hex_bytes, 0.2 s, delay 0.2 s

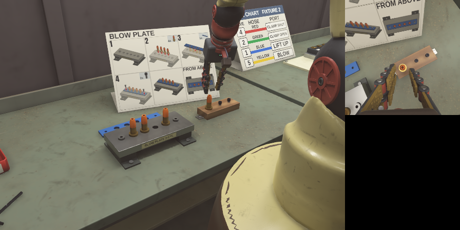R 136 404 936, -6 93 35, 99 0 16, 32. Base. Camera 1392, 0 49 87, 100 0 0

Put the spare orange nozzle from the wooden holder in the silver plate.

7FA8008F2800800800C23800800800
